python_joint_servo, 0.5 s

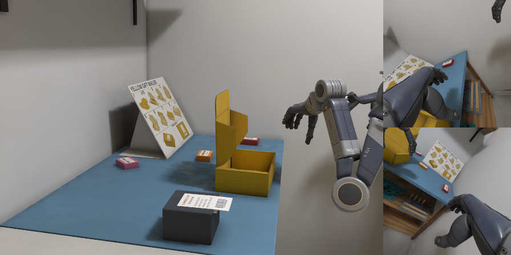R joints 76 40 -64 144 54 -88 11, 368 -158 954, 27 15 -95, 84 44 31, 76, tips 15 1 124, 21 92 125, 4 92 125, -13 93 121, -28 94 107. L joints 68 35 -51 137 55 -92 0, 398 182 954, 27 -15 -95, -84 45 -31, 81, tips 15 1 124, 21 -94 125, 4 -95 125, -12 -95 122, -28 -96 106. Torso joints 492. Base. Camera -324 1353 1253, 72 -67 -21, -68 -73 1
right.servo_j([1.318, 0.696, -1.124, 2.517, 0.942, -1.537, 0.198])
right.gripper.move(0.076)
right.move_thumb(0.015, 0.001, 0.124)
right.move_index(0.021, 0.092, 0.125)
right.move_middle(0.004, 0.092, 0.125)
right.move_ring(-0.013, 0.093, 0.121)
right.move_little(-0.028, 0.094, 0.107)
left.servo_j([1.188, 0.604, -0.894, 2.383, 0.968, -1.613, 0.001])
left.gripper.move(0.081)
left.move_thumb(0.015, 0.001, 0.124)
left.move_index(0.021, -0.094, 0.125)
left.move_middle(0.004, -0.095, 0.125)
left.move_ring(-0.012, -0.095, 0.122)
left.move_little(-0.028, -0.096, 0.106)
torso.move(0.492)
base.move(0.000, 0.000, 0.000)

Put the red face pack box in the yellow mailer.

right.servo_j([1.315, 0.697, -1.125, 2.518, 0.939, -1.537, 0.200])
right.move_middle(0.004, 0.093, 0.125)
right.move_ring(-0.013, 0.092, 0.121)
right.move_little(-0.028, 0.094, 0.108)
left.servo_j([1.190, 0.602, -0.894, 2.383, 0.969, -1.612, -0.001])
left.move_thumb(0.015, 0.002, 0.125)
left.move_index(0.021, -0.095, 0.126)
left.move_little(-0.028, -0.097, 0.107)
base.move(0.007, -0.035, -0.224)
